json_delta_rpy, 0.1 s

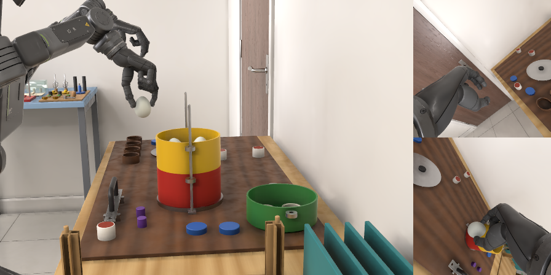R 503 -276 225, 6 -29 -96, 97 24 -1, 20, tips 15 22 124, 15 70 125, 7 45 63, -10 42 56, -22 42 51. L 467 263 300, 25 -5 -97, -95 16 -26, 25, tips 15 -27 125, 23 -66 125, 7 -67 125, -10 -40 66, -22 -39 59. Base. Camera 556 -1627 456, 8 97 -24, 100 -8 -2

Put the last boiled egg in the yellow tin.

{"right": {"position": {"x": 9.7, "y": -20.6, "z": 9.8}, "rotation": {"roll": -0.1, "pitch": -0.5, "yaw": 2.9}, "grip": 0.05}, "left": {"position": {"x": -0.4, "y": 0.0, "z": 0.2}}}
